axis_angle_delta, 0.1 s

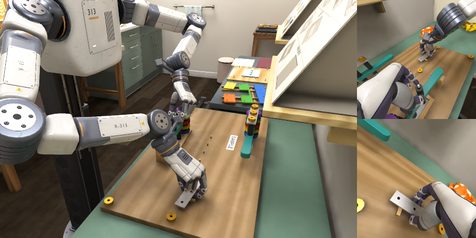R 511 -202 36, 0 0 -100, 99 -12 0, 27, tips 15 25 124, 23 66 125, 6 66 126, -10 40 59, -21 40 54. L 376 17 132, -22 -39 -89, -86 50 -1, 15, tips 15 -26 125, 15 -68 125, 6 -43 74, -10 -41 66, -22 -39 59. Base. Camera 687 -747 567, -32 83 -46, 93 36 -1

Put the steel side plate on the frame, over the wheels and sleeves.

right position: 0.0 0.0 1.0; gripper: 1.2; thumb: 0.0 1.4 -0.4; index: -0.1 -0.6 -0.1; middle: 0.0 -0.7 -0.2; ring: 0.0 0.1 -0.1; little: 0.0 0.0 -0.2
left gripper: 1.5; thumb: 0.0 0.1 0.0; index: 0.0 0.0 0.0; middle: 0.0 0.0 0.0; ring: 0.0 0.0 0.0; little: 0.0 0.0 0.0
base: 0.0 0.0 0.0
